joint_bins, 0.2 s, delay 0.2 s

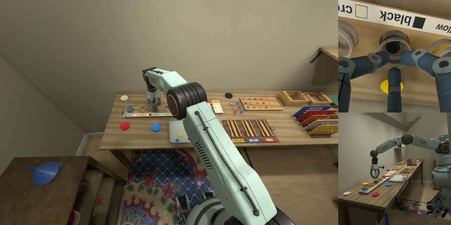R joints -20 60 47 -3 61 -45, 638 236 80, 6 2 -100, 42 91 4, 16, tips 0 -17 145, 14 8 145, -13 7 144. Torso joints 271. Base. Camera 47 201 734, 61 -7 -79, -12 -99 0

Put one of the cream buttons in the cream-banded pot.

129 121 141 129 122 121 71 128 128 128 128 128 128 128 128 128 128 128 128 128
